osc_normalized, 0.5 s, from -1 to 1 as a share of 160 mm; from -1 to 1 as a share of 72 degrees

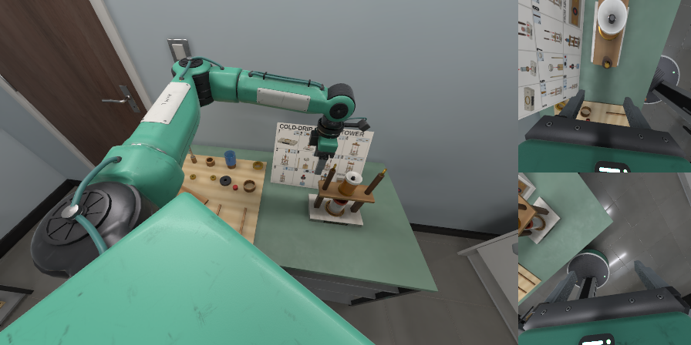R 487 -312 1148, 0 0 -100, 0 -100 0, 110. L 566 153 1046, 0 0 -100, -88 -47 0, 74. Base. Head 38 49. Camera 117 47 1475, 51 41 -76, 62 -78 0

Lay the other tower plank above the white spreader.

[-0.001, 0.003, 0.001, 0.000, 0.000, 0.000, -1.00, -0.359, 0.546, -0.296, -0.003, -0.002, -0.050, -0.60, 0.000, 0.000, 0.000, 0.000, 0.000]
